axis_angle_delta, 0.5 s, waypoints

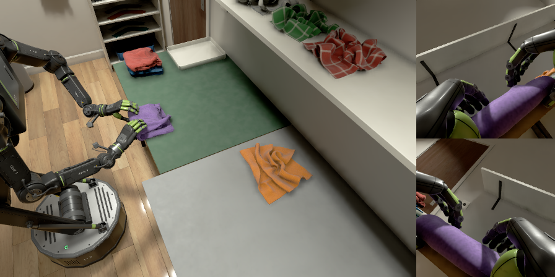R 484 -52 825, 75 44 -49, 42 24 87, 58, tips 15 11 124, 21 83 125, 4 83 125, -13 84 122, -28 86 109. L 483 47 822, 75 -44 -50, -43 25 -87, 58, tips 15 -11 124, 21 -83 125, 4 -83 125, -13 -84 122, -28 -86 110. Base. Camera 398 -1005 1803, 28 59 -76, 90 -43 0

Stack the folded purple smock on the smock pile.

right position: 0.7 0.0 1.8; gripper: 5.8; thumb: 0.0 0.0 0.0; index: 0.0 0.0 0.0; middle: 0.0 0.0 0.0; ring: 0.0 0.0 0.0; little: 0.0 0.0 0.0
left position: 0.7 0.0 1.8; rotation: 0.91 0.06 0.42 0.1; gripper: 5.8; thumb: 0.0 0.0 0.0; index: 0.0 0.0 0.0; middle: 0.0 0.0 0.0; ring: 0.0 0.0 0.0; little: 0.0 0.0 0.0
base: 0.0 0.0 0.0
